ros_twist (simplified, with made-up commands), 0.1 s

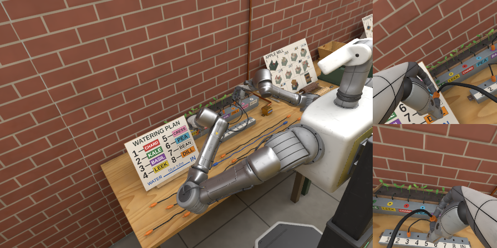R 635 -66 242, 8 42 -90, 97 -25 -3, 2, tips 18 38 122, 19 63 124, 7 49 68, -11 47 60. L 596 229 217, 13 -11 -98, -99 -2 -13, 2, tips 17 -37 122, 19 -62 123, 7 -49 67, -11 -47 60. Base. Camera -228 740 1003, 70 -38 -60, -55 -83 -12

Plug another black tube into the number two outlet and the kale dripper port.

right_twist: {linear: {x: 0.052, y: 0.192, z: 0.022}, angular: {x: 0.00, y: 0.00, z: 0.00}}
right_gripper: {position: 0.000}
right_thumb: {thumb_x: 0.010, thumb_y: 0.028, thumb_z: -0.009}
right_index: {index_x: 0.010, index_y: -0.030, index_z: -0.010}
right_middle: {middle_x: 0.000, middle_y: 0.000, middle_z: 0.000}
right_ring: {ring_x: 0.000, ring_y: 0.000, ring_z: 0.000}
left_twist: {linear: {x: 0.001, y: 0.108, z: 0.071}, angular: {x: -0.35, y: 0.03, z: 0.09}}
left_gripper: {position: 0.000}
left_thumb: {thumb_x: -0.001, thumb_y: 0.023, thumb_z: 0.011}
left_index: {index_x: -0.004, index_y: -0.030, index_z: 0.019}
left_middle: {middle_x: 0.000, middle_y: 0.000, middle_z: 0.000}
left_ring: {ring_x: 0.000, ring_y: 0.000, ring_z: -0.011}
cmd_vel: {linear: {x: 0.000, y: 0.000}, angular: {z: 0.00}}
